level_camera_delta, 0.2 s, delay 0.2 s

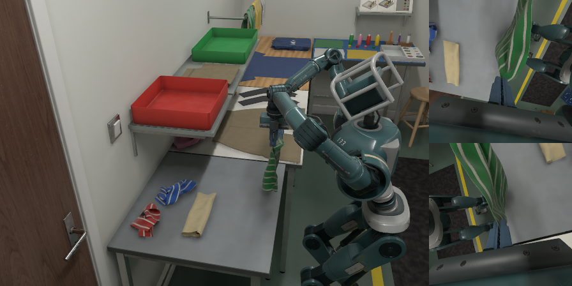R 270 885 1535, -9 90 -42, -95 5 30, 2. L 211 800 1345, -3 100 -6, 98 1 -21, 2. Base. Camera 1095, -1 51 86, 100 3 0

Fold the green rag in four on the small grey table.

R519451523525490486498 L524505506509504499501 B500500500
